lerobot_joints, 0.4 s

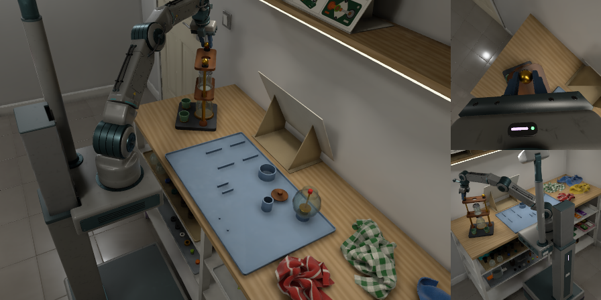R joints -47 47 -24 45 17 71 167, 636 440 355, 30 17 -94, 68 -73 9, 28. Torso joints 603. Base. Camera -140 -964 1024, 43 65 -63, 86 -51 7
{"j1.pos": -47.4, "j2.pos": 47.2, "j3.pos": -23.6, "j4.pos": 44.6, "j5.pos": 16.5, "j6.pos": 70.6, "j7.pos": 167.2, "grip.pos": 25, "t1.pos": 602.5, "forward.pos": 0.0, "left.pos": 0.0, "turn_left.pos": 0.0}

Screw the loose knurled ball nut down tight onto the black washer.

{"j1.pos": -45.9, "j2.pos": 47.0, "j3.pos": -20.2, "j4.pos": 44.4, "j5.pos": 14.3, "j6.pos": 70.8, "j7.pos": 150.0, "grip.pos": 39, "t1.pos": 602.5, "forward.pos": 0.0, "left.pos": 0.0, "turn_left.pos": 0.0}
